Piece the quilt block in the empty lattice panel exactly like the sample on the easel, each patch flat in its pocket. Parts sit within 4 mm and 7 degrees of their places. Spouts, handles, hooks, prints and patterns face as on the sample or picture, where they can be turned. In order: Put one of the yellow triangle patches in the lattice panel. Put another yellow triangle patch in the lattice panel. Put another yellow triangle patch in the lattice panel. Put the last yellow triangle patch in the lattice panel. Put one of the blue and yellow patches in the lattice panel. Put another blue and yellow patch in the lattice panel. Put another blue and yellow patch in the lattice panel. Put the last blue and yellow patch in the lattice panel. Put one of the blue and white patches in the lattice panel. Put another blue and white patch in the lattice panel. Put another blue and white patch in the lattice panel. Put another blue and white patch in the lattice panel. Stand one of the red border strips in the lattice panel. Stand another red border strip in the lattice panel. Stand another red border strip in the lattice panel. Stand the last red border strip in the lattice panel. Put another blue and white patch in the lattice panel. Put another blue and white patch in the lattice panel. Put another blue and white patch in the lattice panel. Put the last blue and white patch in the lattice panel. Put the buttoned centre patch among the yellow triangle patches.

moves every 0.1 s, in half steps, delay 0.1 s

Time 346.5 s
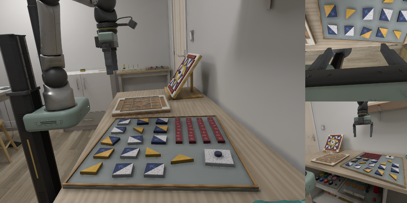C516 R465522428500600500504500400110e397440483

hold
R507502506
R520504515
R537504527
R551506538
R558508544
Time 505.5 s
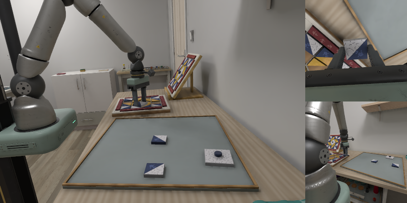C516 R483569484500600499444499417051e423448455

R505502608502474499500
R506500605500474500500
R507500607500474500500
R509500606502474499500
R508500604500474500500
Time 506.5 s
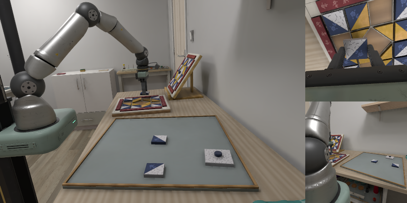C516 R487570543500600500491500400051e435465481

R503534536502482499500
R501528517502490499500
R500516504500494500500
R501504502500498500500
hold
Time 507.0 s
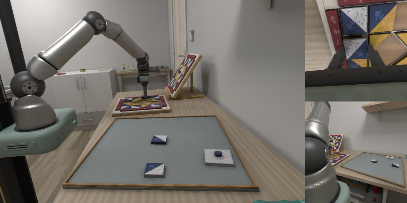C516 R487577550500600500504500400051e439473488

hold
R504502498
R504504498500502500500
R504508498
R500510500
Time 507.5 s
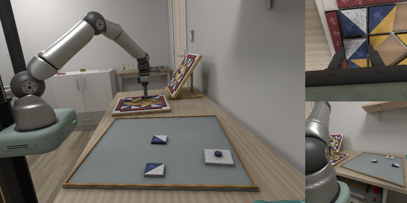C516 R488578550500600500503500400051e439473488

R500510500
R500506500500500500504
R500502500
hold
hold
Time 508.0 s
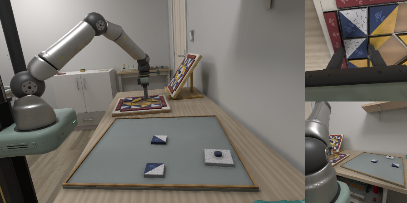C516 R488579550500600500503500400055e440474488

R500496500
R499480498
R500464491500500500507e496482482
R503456468500502500500
R508458441500504500500
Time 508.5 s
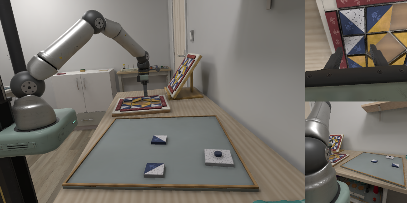C516 R488574548500600500502500400062e439472487

R507472415500504500500
R511490398500504500500
R511500389500504500500
R511502389500504500500
R512500391498504501500
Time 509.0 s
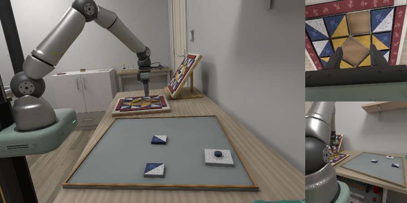C516 R491569522501600500499500400062e436461472

R514500390498504501500
R513500389500504500500
R511500389500504500500
R511500389500504500500
R512500391500504500500
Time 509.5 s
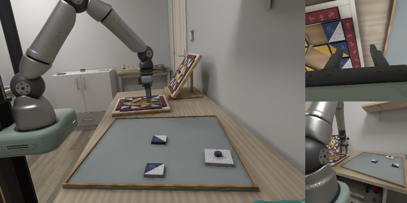C516 R494569491500600500495500400062e433454457

R511498389498506501500
R511500389
R511500389500504500500e498496448
R514500390500506500500
R513500389
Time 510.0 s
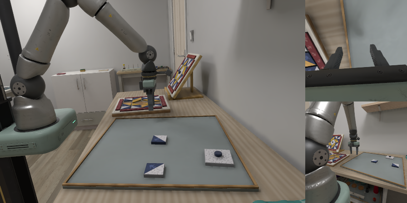C516 R497569460500600500490500400062e431451443

R512500391500504500500
R511500389500504500500
R511500389498504501500
R512502391498504501500
R511508394500504500500
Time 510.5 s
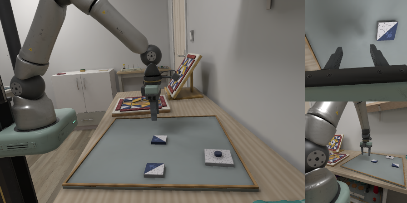C516 R501569430500600500486500401062e431452431

R510522412500506500500
R507534433
R505534463500502500500
R501526482
R500514496499502498500
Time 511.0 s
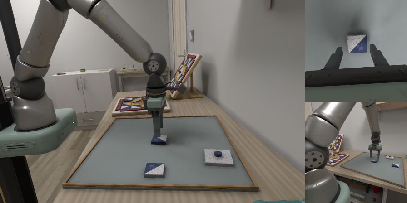C516 R503576411500600501483500401062e435457421

hold
R501500502
hold
R500502500
R500516500
R500530500
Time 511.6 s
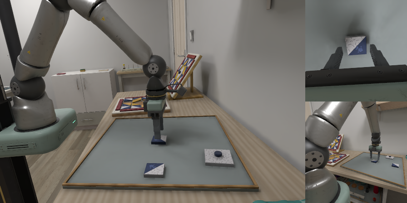C516 R503577411500600500482500402062e436458421

R500526500
R500516500
hold
hold
R498500501500500500487
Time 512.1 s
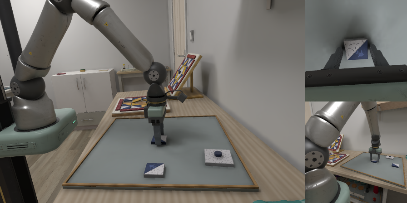C516 R503583411500600500482500402062e439460420

hold
R500500500
hold
R500498500
R500482500500498500500
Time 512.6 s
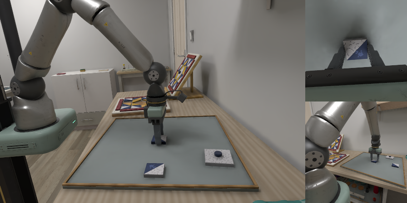C516 R503583411500600500482500402051e439460420

R499462507500492500500
R491452528500480500500
R480454553500470500500
R475460575500464500500
R470470588501462502500
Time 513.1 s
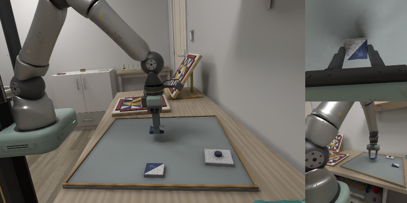C516 R500573417500600500496500400051e433455423

R467484596499464503500
R466494599500464500500
R466500599500462500500
R465500597500464500500e488492523
R466500599500464500500e491494524
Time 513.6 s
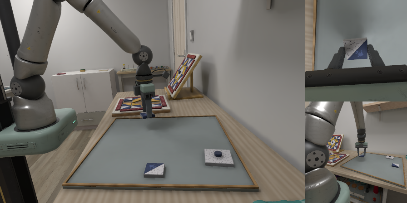C516 R491569443500600500532500405051e426449433

R466500599501464502500
R467500601501464502500
R468500598502462499500
R465500597502462499500
R466500599500464500500
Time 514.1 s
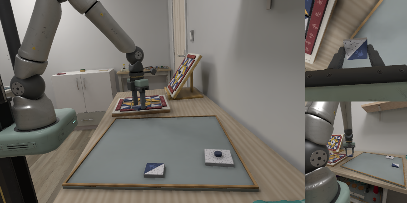C516 R482569471500600500563500422051e424447441

R466500599500464500500
R466500599501464502500
R466500599501464502500
R466502599500464500500
R466500599502464499500
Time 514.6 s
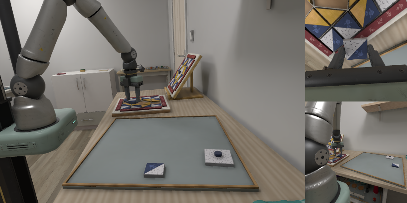C516 R472569499499600500586500449051e426449451

R467500596502462499500
R467500596500462500500
R467506596500464500500
R473520580500464500500
R479532560500466500500
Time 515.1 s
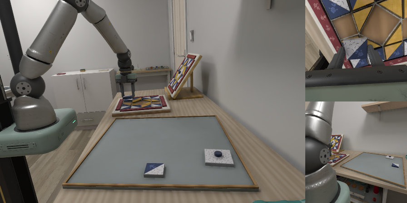C516 R463570526500600500598500482051e431454463

R487534534500474500500
R496528515502484499500
R499516503502492499500
hold
hold
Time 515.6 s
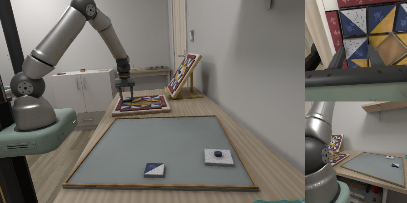C516 R460577535500600500600500504051e436460470

hold
R503502501
R503504501501502502500
R502508499
R500508500500500500500
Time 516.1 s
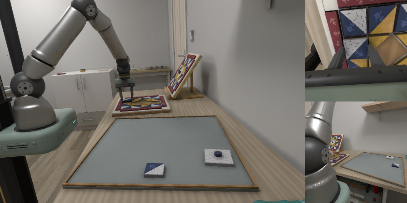C516 R460578535500600500600500503051e436460470

R498506501
R500504500500500500504
hold
R500498500
R499482498
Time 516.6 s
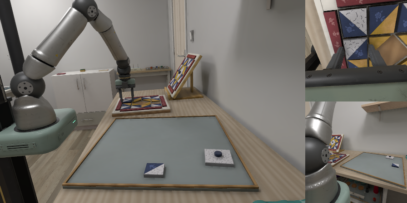C516 R460579535500600500600500503055e437461470

R503464492500500500507e490484478
R508456470500502500500e485476463
R512458444e478468451
R516472420500502500500e477468445
R521492402500504500500e480474441
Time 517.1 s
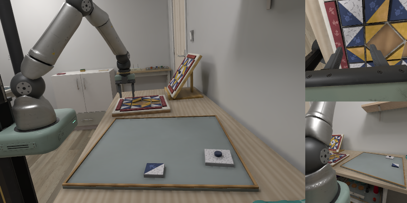C516 R461570528500600500600500502062e433456463

R524500394
R524500393498502501500
R524500394498504501500
R524500394
R524500394500502500500
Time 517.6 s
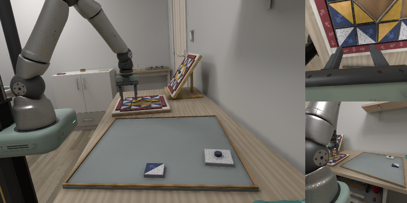C516 R468569500500600500600500499062e427449447

R523500395500504500500
R523500395
R524500394499502498500
R524500394499502498500
R523500395498504501500
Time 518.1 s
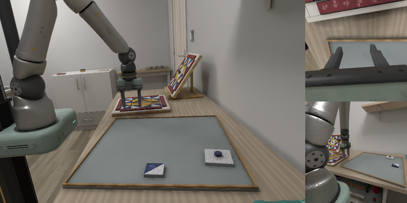C516 R475569470500600500600500497062e422446434

R524500394
R524500394500502500500
R523500395500504500500
R523500395e497510451
R524500394500502500500
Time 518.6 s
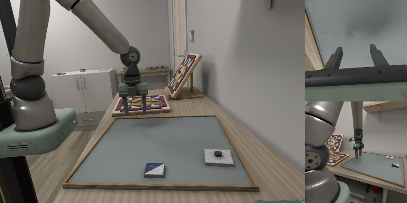C516 R481569441500600500600500494062e419447423

R524500394500504500500
R525500396
R523500395497502499500
R522500393499504498500
R524500394500504500500
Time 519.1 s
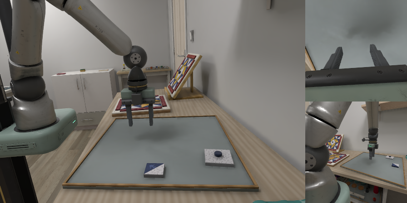C516 R488569411500600500600500491062e419451409

R524502394
R523502395499502498500
R523502395499504498500
R522506400498504501500
R521522416
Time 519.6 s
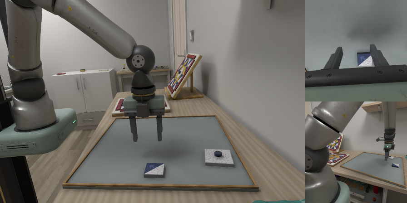C516 R494569382500600501599500488062e421459396

R515534436499502498500
R508534464
R503526483500502500500
R502514495
hold
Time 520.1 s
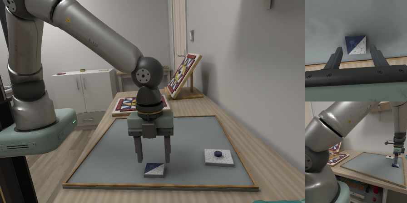C516 R498577367500600500599500486062e425468388

hold
R501502502
R501504502
R498516501
R498528501
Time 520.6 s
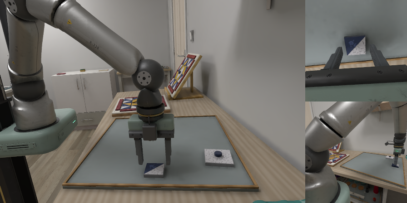C516 R498578367500600500599500486062e426468388

R500528500
R500516500
R500506500
hold
hold
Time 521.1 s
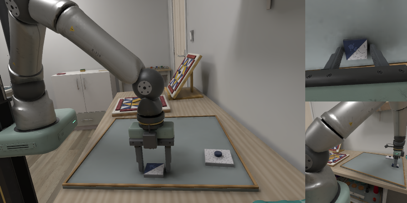C516 R498583367500600500599500486062e428471387

R500500500500500500487
hold
hold
hold
R500490500
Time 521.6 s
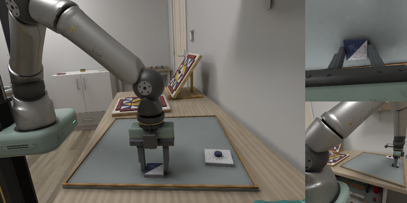C516 R498583367500600500599500486051e428471387

R499472503
R499456518
R502450543500498500500e484468523
R503456569500496500500
R502464587500496500500
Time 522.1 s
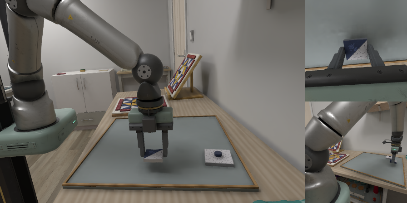C516 R498573374500600500599500487051e425466390

R504476601
R503490604500498500500
R503498604500496500500
R504500606
R504502606501496502500
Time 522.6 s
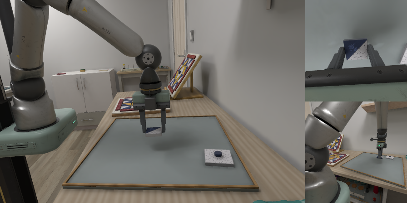C516 R499569401500600500600500490051e425457403

R503500604
R503500604500498500500
R502500607500496500500
R504500606
R503500604500498500500
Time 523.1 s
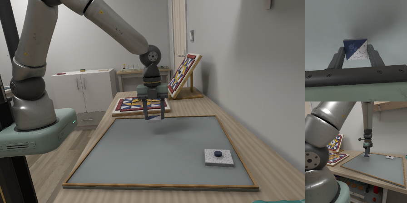C516 R500569431500600500600500493051e429455415

R503500604502496499500
R503500604502496499500e520506535
R503500604500496500500e524510538
R504500606
R504500606500498500500
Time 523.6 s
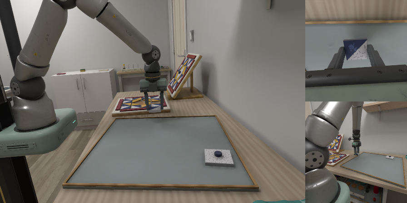C516 R500569460500600500600500496051e435456426

R503500604502496499500
R503500604502496499500
R503500604
R504500606500498500500
R504500606500496500500
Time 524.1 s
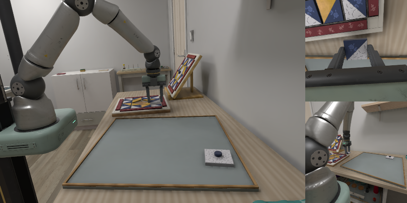C516 R501569489500600500600500499051e442460440

R504502606500496500500
R502502605500496500500
R503512593
R503528573502498499500
R503534549502496499500
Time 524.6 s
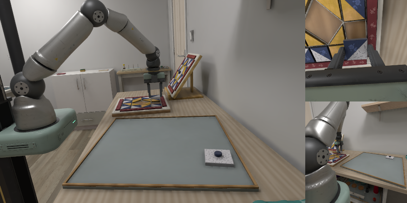C516 R502571517500600500600500502051e449468457

R501530526
R500522509
hold
R500502500
hold
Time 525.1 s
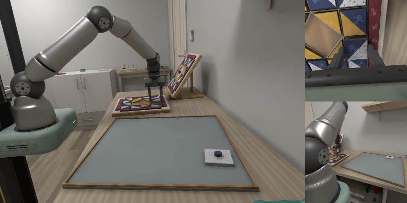C516 R502577522500600500600500503051e452473462

hold
R500502500
R500506500
R500508500
R500510500
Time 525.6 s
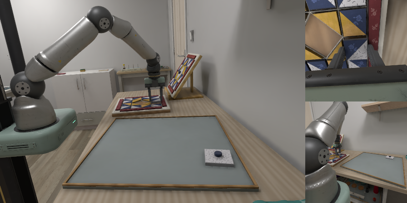C516 R502578522500600500600500503051e452473462

R500508500
R500506500500500500504
hold
R500498500
R501480497
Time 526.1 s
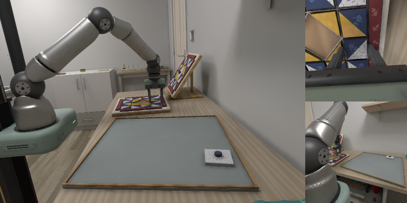C516 R502580522500600500600500503055e453474462

R503462492500502500477
R509454472
R514458445500504500500e489476457
R524474417500506500500
R529490401
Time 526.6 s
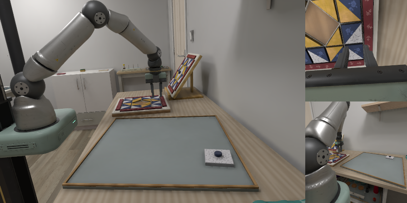C516 R505570513500600500600500501032e450469457

R530500396498504501500
R531500394500506500500
R531500394500506500500
R531500394500504500500
R531500394500504500500
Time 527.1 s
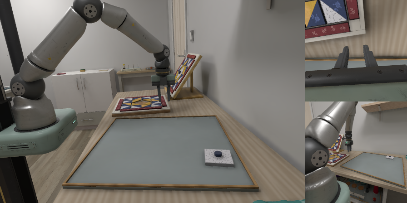C516 R513569484500600500600500496032e448466441

R530500392500506500500
R531500394498506501500
R531502396498504501500
R531502394500504500500
R531500394500506500500
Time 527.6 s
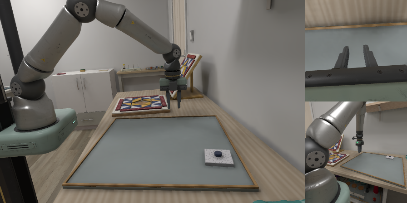C516 R522569454500600500600500492032e448467428

R531500394500506500500e503520448
R529500395500504500500
R531500394500504500500
R530500396500506500500
R531500396499506498500
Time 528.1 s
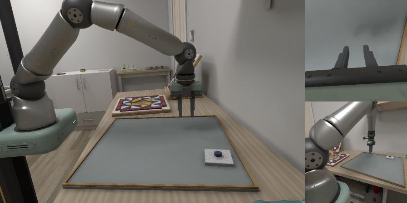C516 R531569425500600500599501487032e449473414

R531496394499504498500
R531494394500504500500
R531492394500506500500
R531492394498506501500
R529492399498504501500
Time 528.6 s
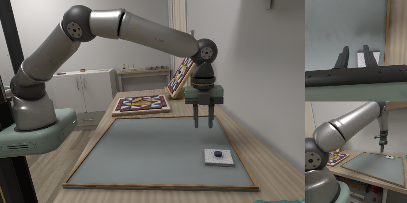C516 R539568395500600501598500482032e452483404

R524492417499504498500
R517492437499506498500
R512494464
R506496484
R502496495
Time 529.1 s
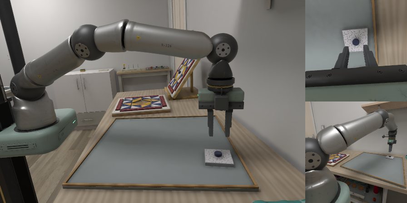C516 R544566378500600500598500478032e457497400

hold
hold
hold
R497534499
R495568498
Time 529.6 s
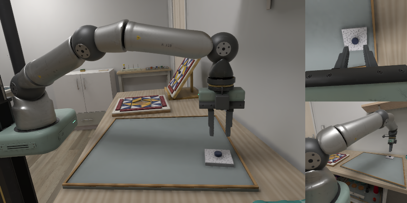C516 R544566377500600500598500478032e457497400

R497568497
R497548499
R498532501
R500518500
hold
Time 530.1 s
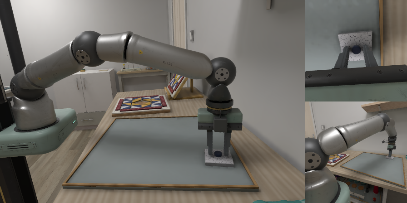C516 R543581377500600500598500478032e458501398

hold
R500500500500500500486
hold
hold
hold
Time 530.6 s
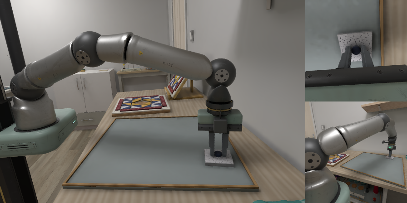C516 R543581377500600500598500478021e458501398

R500496500
R501480502
R497462508
R487452530500504500500
R478454554500508500500e475434507
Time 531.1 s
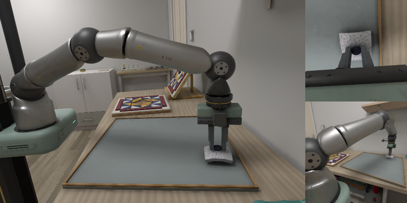C516 R543575379500600500597500478021e457499399

R468468579500510500500
R462484594500510500500
R459494602501510502500
R457498603501510502500
R456500601500510500500
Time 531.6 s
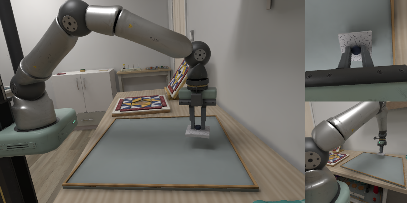C516 R533569402500600499595500469021e450479405

R457500603500508500500
R459500602503508501500
R459500602503510501500
R459498602500510500500
R459500602500510500500
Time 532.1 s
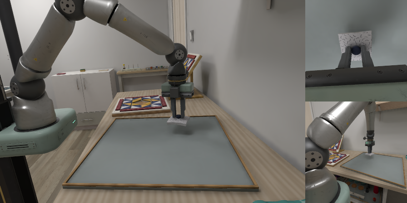C516 R521569431500600500592500460021e444466416

R459500602501510502500
R459500602501508502500e490482542
R459500602500508500500e490484542
R459500602500510500500
R459500602500510500500
